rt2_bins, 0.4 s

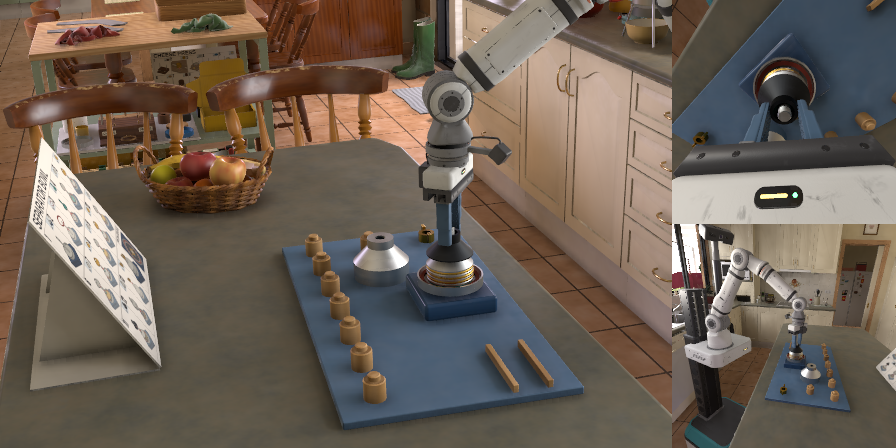R 558 101 1033, 0 0 -100, 28 96 0, 34. Base. Camera 490 1556 1646, 16 -91 -38, -99 -15 -5

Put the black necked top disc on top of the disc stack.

0 128 128 119 128 128 128 255 128 128 128
